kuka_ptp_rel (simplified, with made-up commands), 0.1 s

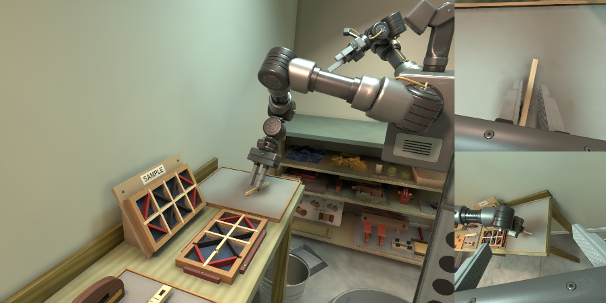R joints 127 43 -59 143 -73 10 14, 392 -109 452, 56 60 -58, 42 -80 -42, 110. L joints 107 15 -134 107 -77 -1 78, 504 303 47, 7 48 -87, 99 -15 0, 22. Torso joints 726. Camera 32 1214 509, 52 -79 -32, -83 -55 2

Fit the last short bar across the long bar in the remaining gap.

R: PTP_REL {A1 0.03, A2 -0.04, A3 -0.01, A4 0.01, A5 -0.01, A6 -0.01, A7 0.05}
L: PTP_REL {A1 -0.59, A2 0.26, A3 -0.02, A4 -0.31, A5 0.44, A6 -0.31, A7 -0.30}
